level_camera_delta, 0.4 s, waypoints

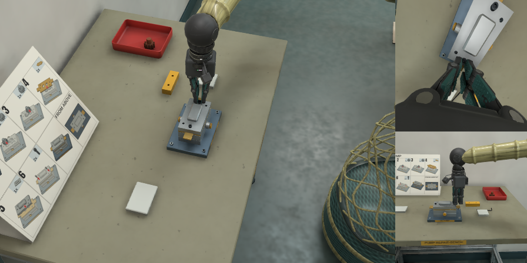R 9 1037 1033, -1 100 0, -100 -1 9, 9. Camera 1132, 0 76 65, 100 0 0

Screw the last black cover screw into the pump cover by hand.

R515499492499595499491
